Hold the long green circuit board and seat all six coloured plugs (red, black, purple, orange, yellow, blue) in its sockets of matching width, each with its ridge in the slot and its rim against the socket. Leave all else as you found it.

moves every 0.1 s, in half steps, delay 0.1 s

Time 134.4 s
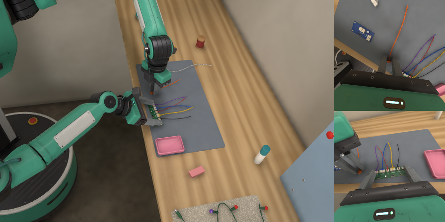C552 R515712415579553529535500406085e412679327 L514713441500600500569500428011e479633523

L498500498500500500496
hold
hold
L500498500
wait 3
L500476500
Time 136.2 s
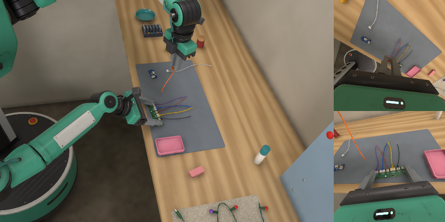C552 R515712415579553529535500406085e412679327 L534677437499600500559500419011e482621510

L582500426500526498500e535502388
L582504426500526498500e531514380
L574508428499524496500e525518380
L529528438499520496500
L481548451500516498500
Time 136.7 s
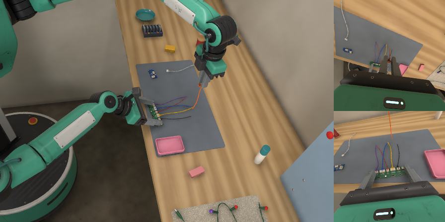C552 R515712415579553529535500406085e412679327 L555677418499600500539500408011e489624482

L450560468500510498500
L436564479
L433568486
L440570487500498502500
L448570487500496502500
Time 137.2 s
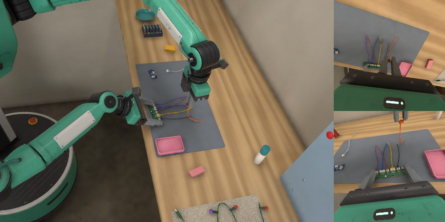C552 R515712415579553529535500406085e412679327 L541695410501600500533500406011e489628487

L454566488
L459558491500498500500
L461546492
L470528492
L478514493
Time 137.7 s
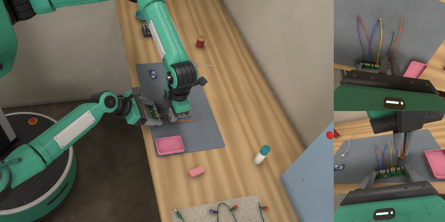C552 R515712415579553529535500406085e412679327 L530711407500600500535500406011e490633488

L487506495
L493502497
L496500499
hold
hold
